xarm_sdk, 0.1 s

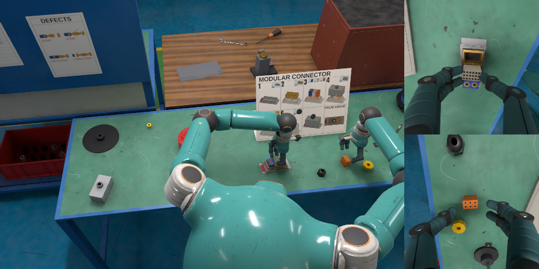R 587 -232 76, 1 0 -100, 79 61 1, 53, tips 0 -36 145, 12 35 146, -12 35 146. L 453 38 60, 1 1 -100, -79 -62 -1, 27, tips 0 22 145, 12 -22 146, -12 -22 146. Base. Camera -396 -25 1221, 57 27 -78, 41 -91 -2
right.set_servo_cartesian([587.0, -232.3, 76.0, 179.6, 0.1, 127.7])
right.set_gripper_position(358)
right.move_thumb(0.0, -35.6, 145.2)
right.move_index(11.5, 34.6, 146.3)
right.move_middle(-11.5, 34.6, 146.3)
left.set_servo_cartesian([452.6, 38.4, 60.4, -179.4, 0.0, -51.8])
left.set_gripper_position(182)
left.move_thumb(0.0, 22.3, 144.6)
left.move_index(11.5, -22.1, 146.0)
left.move_middle(-11.5, -21.5, 145.9)
base.move(0.0, 0.0, 0.0)

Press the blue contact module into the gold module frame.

right.set_servo_cartesian([587.0, -232.2, 75.9, 179.6, 0.1, 127.7])
right.set_gripper_position(360)
right.move_thumb(0.0, -35.9, 145.2)
right.move_index(11.5, 35.0, 146.4)
right.move_middle(-11.5, 35.0, 146.3)
left.set_servo_cartesian([453.6, 38.6, 52.4, -179.4, 0.0, -51.8])
left.set_gripper_position(81)
left.move_thumb(0.0, -8.7, 129.6)
left.move_index(11.5, 4.4, 135.2)
left.move_middle(-11.5, 3.7, 135.2)
base.move(-0.1, -0.1, 0.0)
